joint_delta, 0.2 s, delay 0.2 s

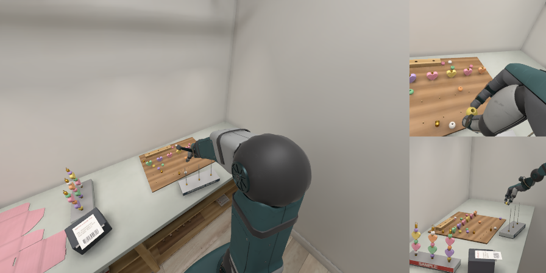R joints 6 1 129 6 39, 551 -20 193, 26 35 -90, 80 -60 0, 6, tips 15 31 125, 16 60 125, 7 44 67. Torso joints 568. Base. Camera 19 135 717, 74 -35 -57, -43 -90 0

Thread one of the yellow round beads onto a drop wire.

R619461520520497494t500506499i501495498m500500500 B500500500
